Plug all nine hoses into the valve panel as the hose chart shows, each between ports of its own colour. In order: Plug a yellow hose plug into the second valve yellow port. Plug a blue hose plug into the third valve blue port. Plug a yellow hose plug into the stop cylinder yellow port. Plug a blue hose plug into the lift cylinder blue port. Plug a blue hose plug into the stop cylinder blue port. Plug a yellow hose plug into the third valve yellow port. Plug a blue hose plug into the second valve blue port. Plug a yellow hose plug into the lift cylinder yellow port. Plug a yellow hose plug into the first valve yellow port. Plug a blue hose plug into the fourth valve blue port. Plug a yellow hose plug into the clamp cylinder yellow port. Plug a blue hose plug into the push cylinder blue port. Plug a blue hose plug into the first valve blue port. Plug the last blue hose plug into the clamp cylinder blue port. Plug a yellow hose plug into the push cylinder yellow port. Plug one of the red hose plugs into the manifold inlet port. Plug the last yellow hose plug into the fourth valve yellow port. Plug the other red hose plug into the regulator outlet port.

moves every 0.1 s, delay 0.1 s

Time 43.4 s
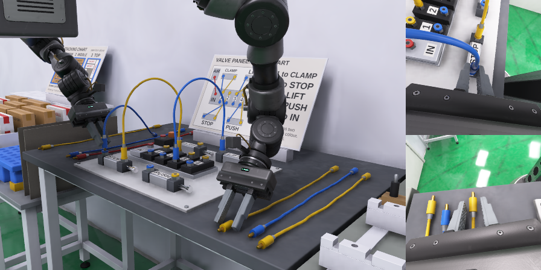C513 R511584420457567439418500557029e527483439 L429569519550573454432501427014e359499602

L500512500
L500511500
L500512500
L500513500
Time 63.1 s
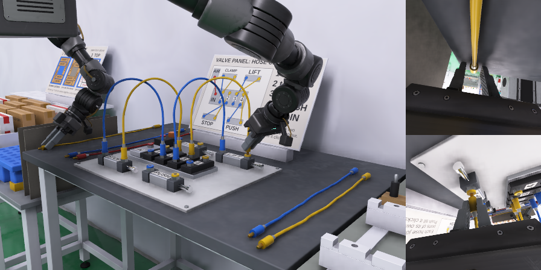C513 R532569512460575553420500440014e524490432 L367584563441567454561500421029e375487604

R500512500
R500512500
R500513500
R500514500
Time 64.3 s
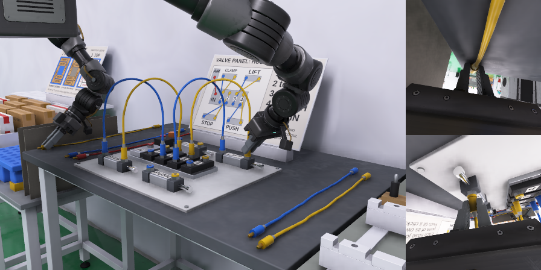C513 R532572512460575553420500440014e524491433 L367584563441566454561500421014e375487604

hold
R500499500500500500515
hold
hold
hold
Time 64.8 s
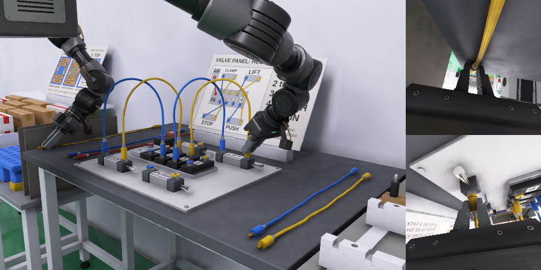C513 R532571512460575553420500440020e524491432 L367584563441566454561500421014e375487604

L501500500
R502496497 L502496500500500499500
R505491492499500500500 L504490500500501497500
R509486482496502500500 L511485499499503493500
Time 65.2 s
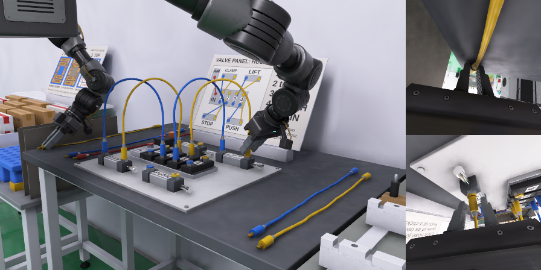C513 R532571512460575553420500440029e524491432 L367584563441567454561500421014e374487604

R510486473491504500500 L519483497499506488500
R509492465485507501500 L529486495498508483500
R507499460480509502500 L536489495498510479500e499481507
R504505456476511502500 L541493494498511476500e500483506
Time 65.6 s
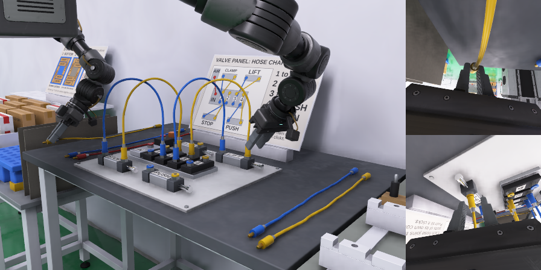C513 R535566503462580546417493444029e526486426 L374578562448574457555490417014e372481607

R503507455474512501500e505486496 L543494494498512474500
R501508453473512500500e506483498 L545493493498512474500
R500506452472513500500e507481503 L547492492499513473500
R498506452473513500500e506483505 L549492490499513472500
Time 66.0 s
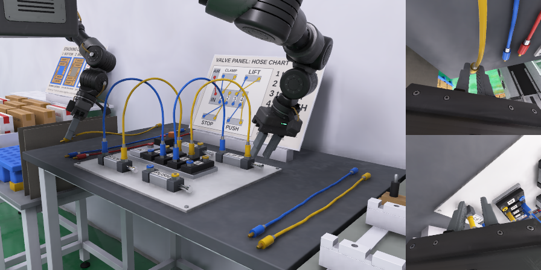C513 R537569486466591524410476463029e528481424 L390576559468587461535473410014e372475609

R499506451473514499500e505485506 L552491489500513470500
R497506451473514498500e504487507 L554490487500513471500
R496505451473514498500e503490509 L556490486501514471500
R494504451474513497500e503490509 L559489484501514471500
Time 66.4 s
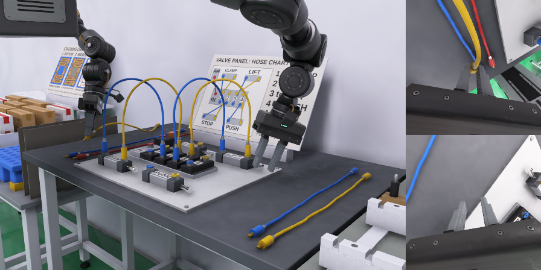C513 R536571467468595496406468491029e530475425 L410572555496593464507464407014e371473610

R494503450473513496500e502491512 L562489482502514470500
R493502451474513496500e502493514 L566489479503514471500
R492501451473514496500e500496516 L570489477505514471500
R492500452474513495500e501499519 L573489475505514472500
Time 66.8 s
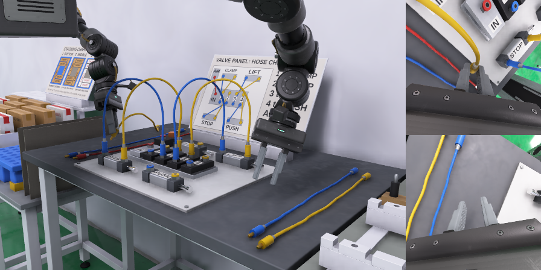C513 R533572448469590470405474518029e531472429 L433568548524590464476469408014e375475608

R492498452473513495500e499502521 L574490473506513472500
R493497456474511496500e497505525 L570494474506512475500
R493497462476510497500e495508527 L561498477506510479500
R495498474482507497500e495509522 L543501484504506486500
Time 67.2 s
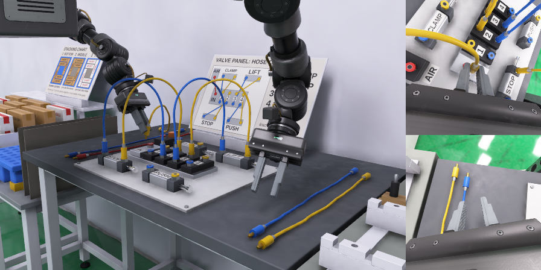C513 R530572430467577446409490541029e531472436 L460564538548580463452489413014e385481602

R497499483488504498500e496508516 L525504490503504491500
R499500492 L511504496
R499500497
R499500500500500500500
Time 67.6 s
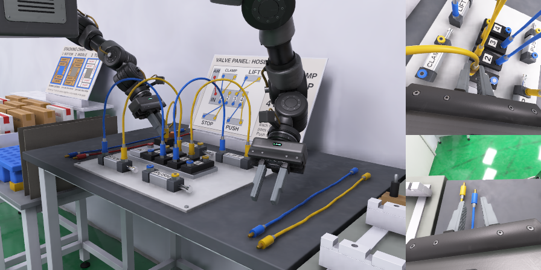C513 R529572422464567435412500548029e529475443 L473565533556574463445500416014e391486597

hold
hold
R500500500
R499502498500501500500 L499502500
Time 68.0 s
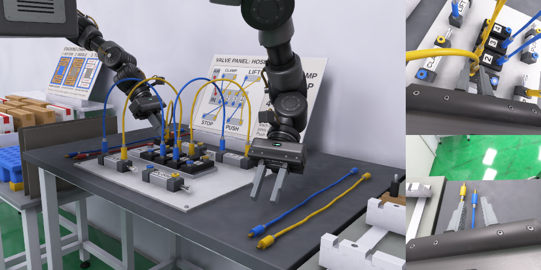C513 R529572422464567435412500548029e529475443 L473565533556574463445500416014e391486597

R498507496500503500500 L499505500
R497514492500505500500 L499508500
R495521489500506500500 L500508499
R494523487500506500500 L500507499
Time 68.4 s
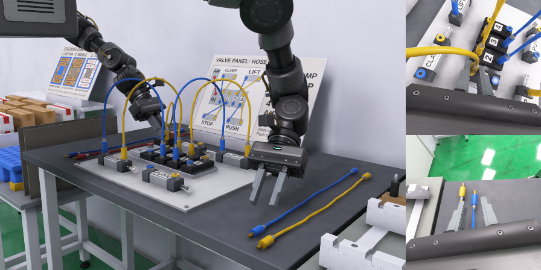C513 R528574421462567436414500551029e529478442 L473567533556574463445500416014e391487596

R493522488 L500506500
R494518490500502500500 L499505500
R495512493 L499503500
R497507496
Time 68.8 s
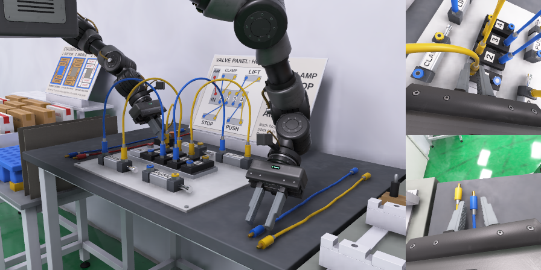C513 R526582416458567438417500556029e526485441 L473569533556574463445500416014e391489595

hold
hold
L499502500500500500500
hold
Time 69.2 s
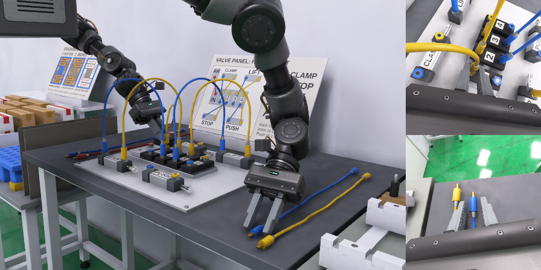C513 R525584415458567438417500556029e525486441 L473569533557574463445500416014e391489595

hold
R500500500500500500470 L499505500
L499509500
L499512499
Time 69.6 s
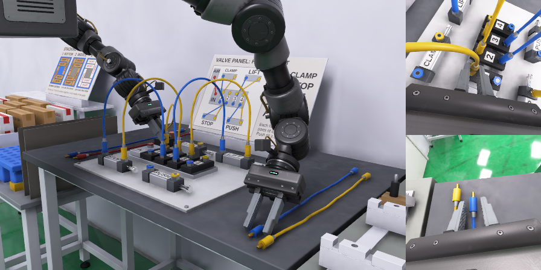C513 R525584415458567438417500556029e525486441 L473569533557573463445500416014e390489595

L500512500
L500513500
L500513500
L500510500
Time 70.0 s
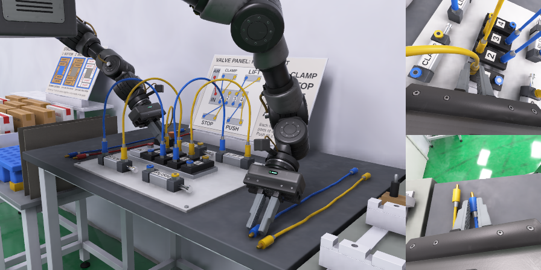C513 R525584415458567438417500556015e525486441 L473572533558573463445500416014e390491595

L499509500
L499506500
L499503500
L499501500
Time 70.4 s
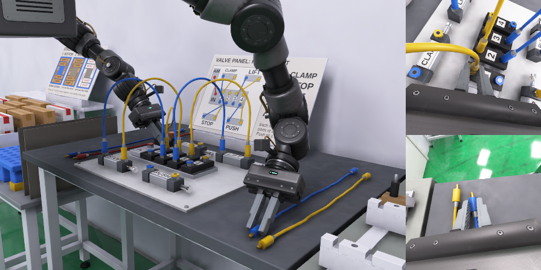C513 R525584415458567438417500556015e525486441 L473572533558572462445500416014e390491595

L500499500
L500498499
hold
hold
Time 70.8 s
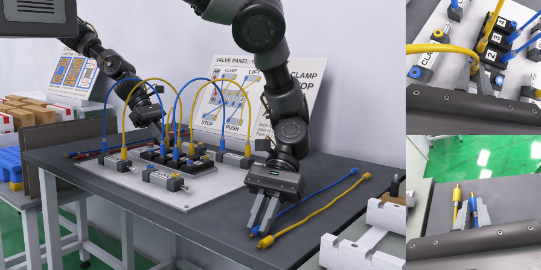C513 R525584415458567438417500556014e526486441 L473572533557574463445500416014e390491595

hold
hold
hold
L499498500499500500515
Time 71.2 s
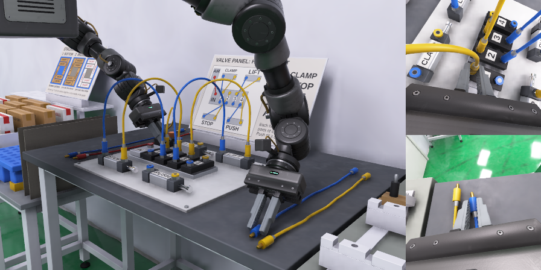C513 R525584415458567438417500556014e526486441 L473572533556574463445500416014e391491595

hold
hold
hold
R500499500
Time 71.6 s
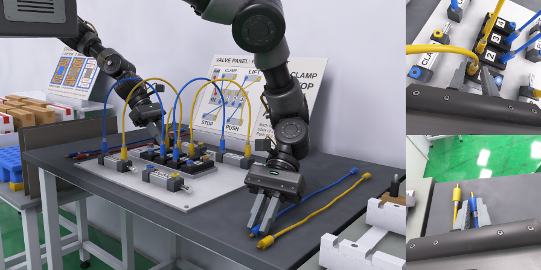C513 R525584415458567438417500556014e525486441 L473571533556574463445499416029e390490595

R500495500 L496497503
R500490502502499501500 L492491506501500500500
R498485507506497502500 L486485515503501502500e493480514
R496483514511495503500 L482483525506503504500e494471517
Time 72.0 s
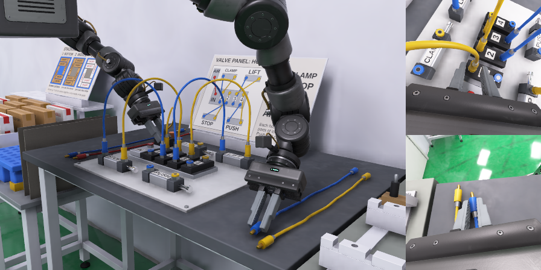C513 R525582416458567439417499555014e526484440 L471569534556574463445500416029e389489596

R495486521517492503500 L480488538511506507500e498464517
R495490527521490504500 L481494547515508510500e503462513
R494493529523489504500 L482499554518510513500e510460508
R493494531524488504500 L484501559520511515500e517460502
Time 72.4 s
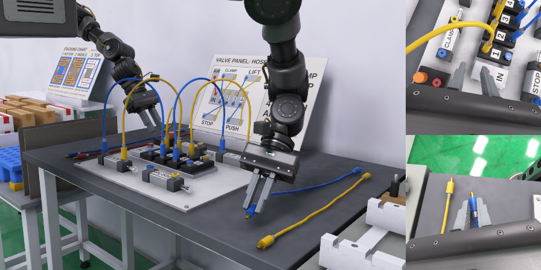C513 R523577424462578451411484543014e530473431 L464565549546584471439507421029e388477602

R490494532525488504500 L484503563522512516500e522463497
R489492534526487504500 L485503565523512517500e525467492
R487491536527487504500e498490465 L487503567523512517500e528473486
R486491538528486503500e496493466 L491502566522512518500e528484483
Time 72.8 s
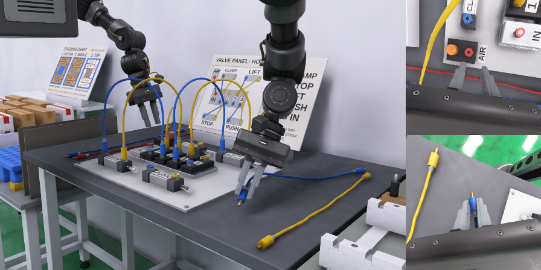C513 R520574437464589473407469520014e531466420 L458566574525597492425514435029e394463602

R484491539528486502500e495495469 L495503565522512518500e527500481
R483490542529486501500e495494474 L499504566522512519500e531510475
R480489544529486501500 L504505564522511519500e534519467
R478489546529486500500 L507505561522511518500e538527460
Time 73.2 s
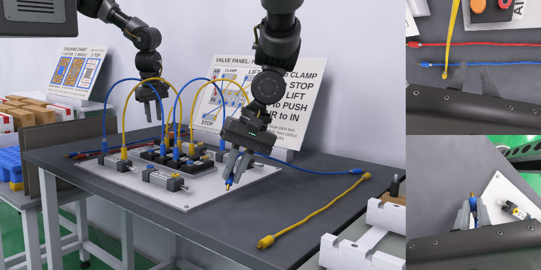C513 R514571452465594501407465489014e530463408 L457567599503598517413511452029e404461595

R476489547528486500500 L508505553521511517500e536534454
R474489549528486499500 L506506547519510516500e535538446
R471490552528487498500 L504506535515508512500e528537449
R469490555528487497500 L503504523511506507500
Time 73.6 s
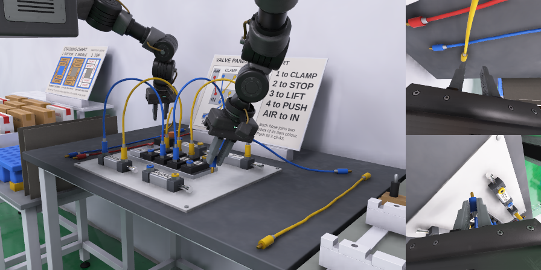C513 R505566471464589528411476461014e528464403 L459569619486590542406502465029e418473579

R469493554527488497500 L502502511
R471496550524489497500 L501501505503501501500
R477501537518492497500
R486504523511495498500
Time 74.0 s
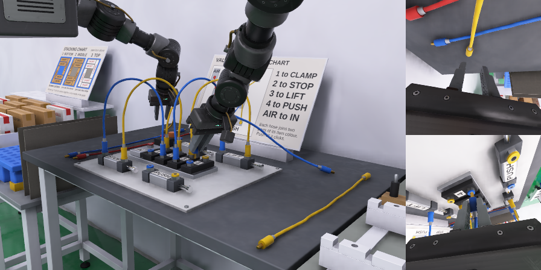C513 R494564491461578550418496443014e528470406 L460570623484586549405500469029e422480568

R494505509505498499500 L501500499
R498503503
hold
hold
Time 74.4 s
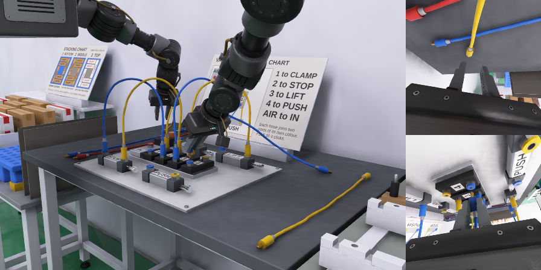C513 R492565494461575554420501440015e528474408 L460570623484586549405500469029e423481567

hold
hold
hold
hold
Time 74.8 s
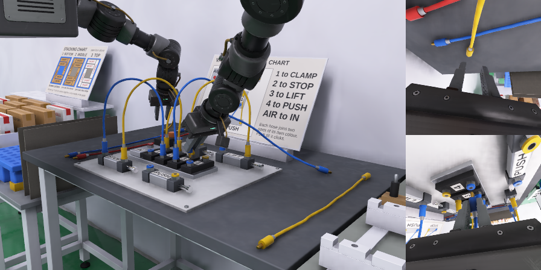C513 R492565494461575554420501440014e528474409 L460570623484586549405500469029e423481567

hold
hold
hold
hold
hold
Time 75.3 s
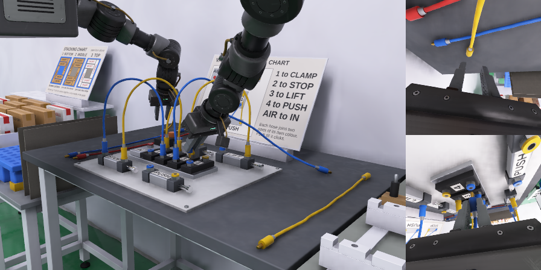C513 R492565494461575554420501440014e528474409 L460570623484586549405500469029e423481567

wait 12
Le499505498
hold
Le497504502
Le495501507
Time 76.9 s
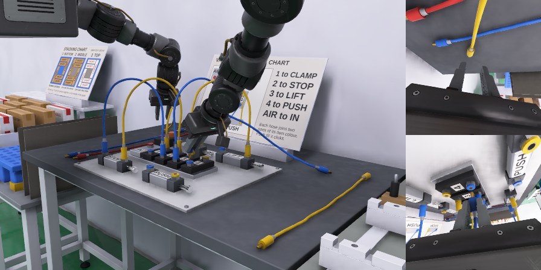C513 R492565494461575554420501440014e528474409 L460570623484586549405500469029e423482567

Le493501511
Le491502512
Le490503513
Le488504514
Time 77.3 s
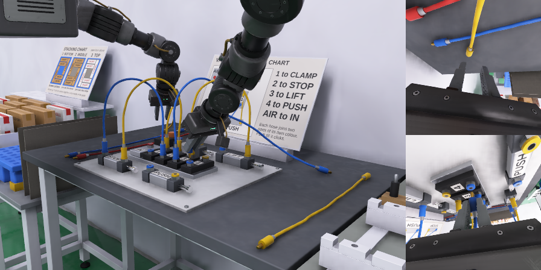C513 R492565494461575554420501440014e528474409 L460570623484586549405500469029e420483570

Le487507514
Le486509513
Le485511512
Le484513510
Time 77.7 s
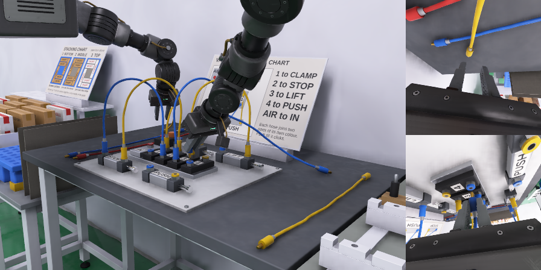C513 R492565494461575554420501440014e528474409 L460570623484586549405500469029e416485575

Le483516509
Le483518506
Le483520504
Le483520502
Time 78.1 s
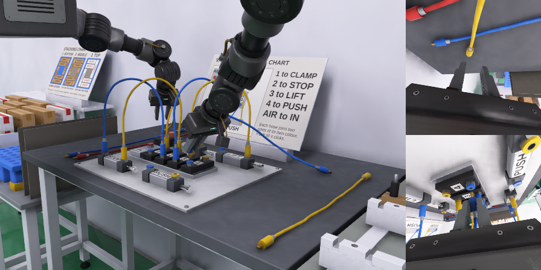C513 R492565494461575554420501440014e528474409 L460570623484586549405500469029e410490579

Le483522500
Le483522499
Le484522497
Le485521495
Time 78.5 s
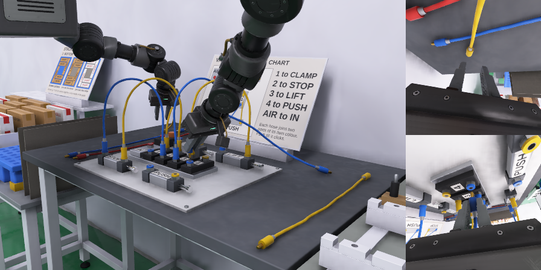C513 R492565494461575554420501440014e528474409 L460570623484586549405500469029e403498579

Le487520494
Le488518494
Le490516493
R500501500 L501503501
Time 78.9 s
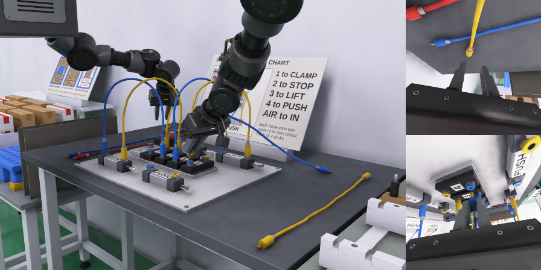C513 R491565494461575554420501440014e528474409 L460570623484586548405500469029e398506577

R500505500 L503508502501501500500
R500508501 L505516505502501501500
R500508501 L506524507502501501500
R500506500 L504527509
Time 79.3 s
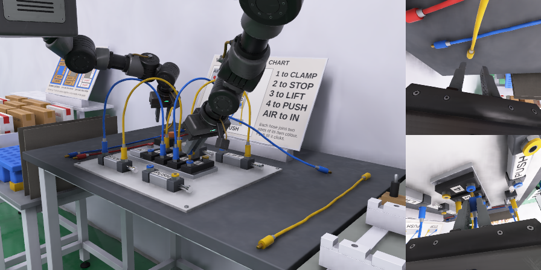C513 R491567495461575554420501440014e527475409 L461573624484586549405500470029e399506575

R500506499 L502524509
R500505499 L500518508e521490487
Re501500503 L499513505e518492487
R499502500500500500500 L500508503e512494491
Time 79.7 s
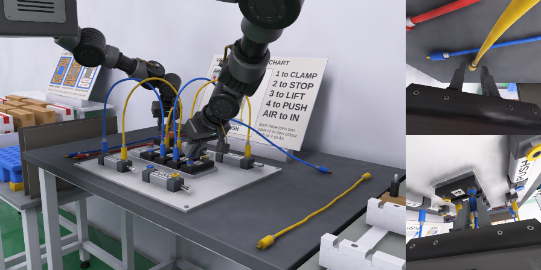C513 R492569495461575554420501440014e527476410 L462582627484585550405499470029e408501571

L501503502501500500500e505497495
L500501501e501500499
hold
hold
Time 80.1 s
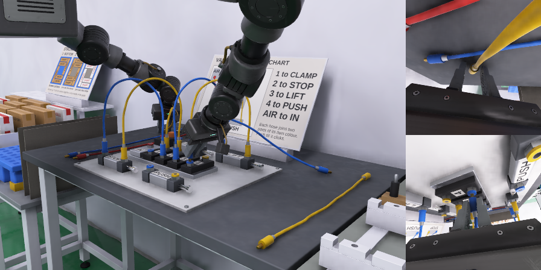C513 R492569495461574554420501440014e527476410 L462584628484585551405500470029e411500568

hold
R499505500 L500500500500500500470
R500508500
R500511500
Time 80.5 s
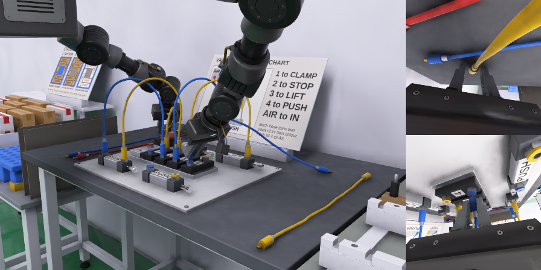C513 R492570494461574554420501440014e527476410 L462584628484584551405500470029e411499569

R499511500
R499513500
R500513500
hold
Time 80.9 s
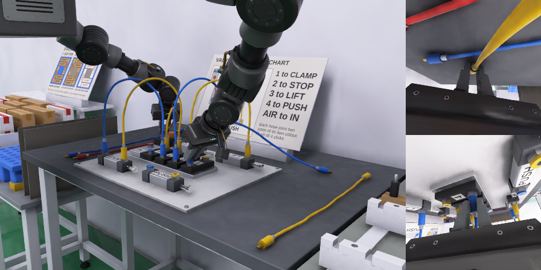C513 R492571494460574555420502440015e527477411 L462584628484584551405500470014e411500569

hold
R500506500
R500503500
R500501500
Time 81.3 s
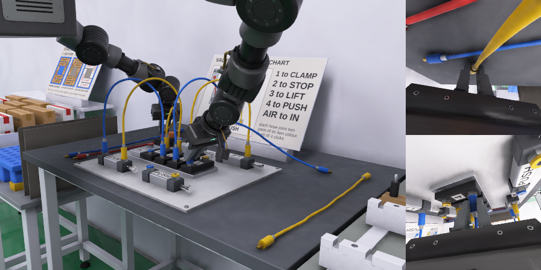C513 R492571495460574555420501440014e527477411 L462584628484584551405500470014e411500569

R500499500
R500498500
hold
hold
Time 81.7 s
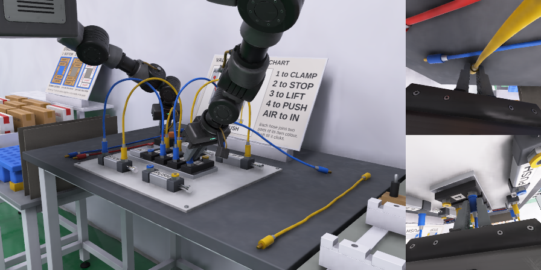C513 R492571495461574554420501440014e527477411 L462584628484584551405500470014e411500569

hold
hold
hold
R500498500500500500515
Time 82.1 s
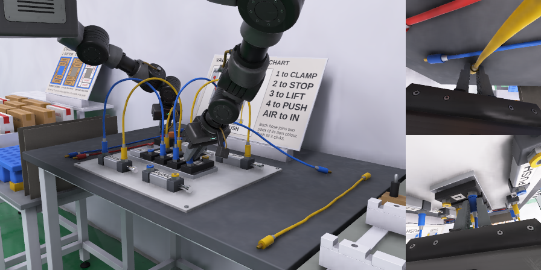C513 R492571495461575554420501440014e527477411 L462584628484584551405500470014e411500569

hold
hold
hold
hold
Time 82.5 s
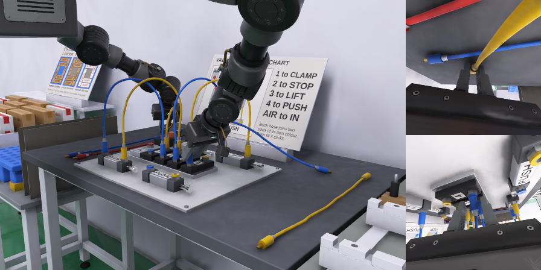C513 R492571495461575554420501440029e527477411 L462584628484584551405500470014e411500569

hold
R501498498 L502498499500501499500e503495503
R504494495 L503494498499501499500e504488506
R512488491499498498500 L504488493497500496500e497487516
R523484488498496494500 L505484483494498492500e482496525
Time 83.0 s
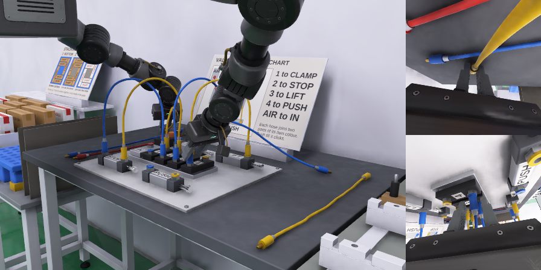C513 R492570494461575554420501440029e527476410 L463584627485584551404501471014e412498569

R535485490496494489500 L508484471490497487500e469509528
R545490494493491484500 L511486460486497482500
R553496499490489480500 L514488452484496479500
R557499501489487478500e510479532 L516487446482495478500
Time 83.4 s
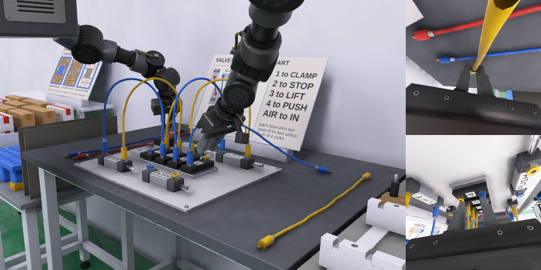C513 R504565490467582547425508434029e529469408 L466578617497591541406512468014e402500579

R560501502488486477500e509481536 L518486442480494479500
R562501503487486476500e507484538 L519483442478494480500
R563501505487486476500e506486543 L520483441478494483500
R562501506487486476500e504488545 L521484444478494486500
